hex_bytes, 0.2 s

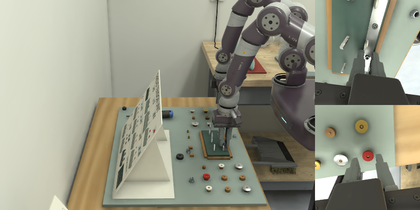R 278 722 1484, 0 100 0, -1 0 100, 32. L 250 736 1187, -1 100 0, 100 1 4, 14. Base. Camera 781, 0 44 90, 100 0 0

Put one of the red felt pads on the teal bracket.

800800800800800800AA08027FB80480D81029EDAF800800800
